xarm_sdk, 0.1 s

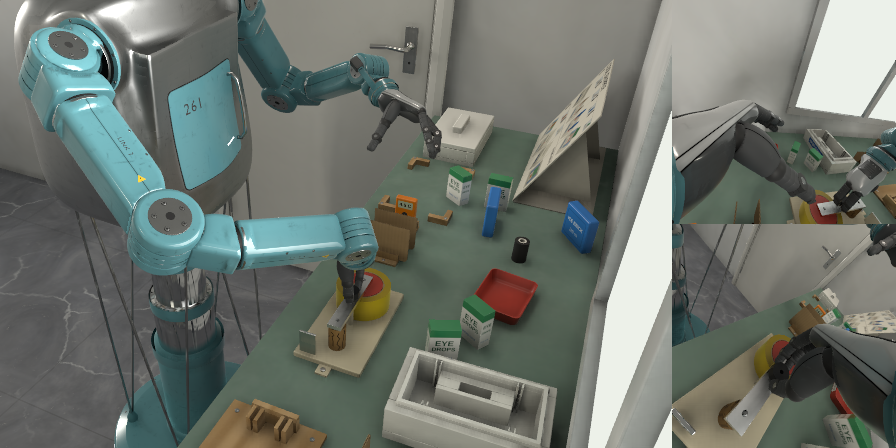R 442 -67 93, -1 -1 -100, -18 98 -1, 22, tips 14 29 124, 24 66 125, 6 66 125. L 450 163 282, 15 -83 -53, -99 -12 -10, 96, tips 15 12 123, 21 -106 124, 4 -106 125. Base. Camera 759 -917 846, -32 77 -56, 92 39 2
right.set_servo_cartesian([442.1, -66.8, 92.8, -179.3, -0.5, -169.4])
right.set_gripper_position(198)
right.move_thumb(13.8, 29.0, 123.9)
right.move_index(23.9, 66.4, 124.7)
right.move_middle(5.9, 66.5, 124.8)
left.set_servo_cartesian([450.1, 162.5, 282.0, -169.9, -57.3, -91.6])
left.set_gripper_position(850)
left.move_thumb(15.1, 11.9, 123.1)
left.move_index(21.2, -105.6, 124.3)
left.move_middle(4.1, -106.2, 125.3)
base.move(0.0, 0.0, 0.0)

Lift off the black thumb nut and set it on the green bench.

right.set_servo_cartesian([441.7, -65.5, 92.8, -179.3, -0.5, -141.4])
right.set_gripper_position(67)
right.move_thumb(17.8, 48.0, 117.9)
right.move_index(22.6, 57.8, 122.3)
right.move_middle(5.5, 57.1, 121.1)
left.set_servo_cartesian([449.9, 162.7, 282.2, -169.8, -57.4, -91.7])
base.move(0.1, 0.1, 0.0)
